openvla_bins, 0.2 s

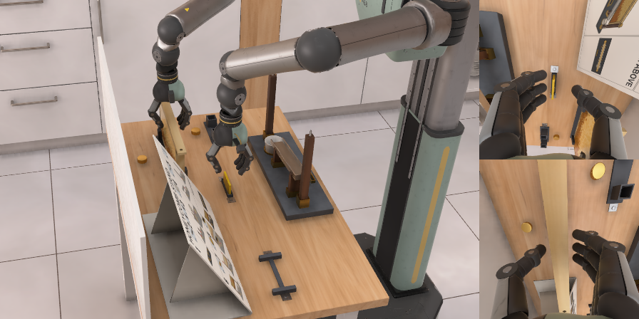R -205 -111 2062, 0 80 59, 97 -15 21, 43, tips 0 -31 145, 23 29 146, 0 29 146, -23 30 147. L -29 19 1901, -4 81 59, -97 12 -23, 40, tips 0 30 145, 23 -28 146, 0 -28 146, -23 -28 146. Base. Camera 1266, 3 -81 -59

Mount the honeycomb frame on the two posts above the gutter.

128 128 128 128 128 128 78 128 131 128 128 126 128 128 126 128 128 125 128 128 128 128 128 128 128 81 128 128 128 128 128 128 128 128 128 128 128 128 128 128 128
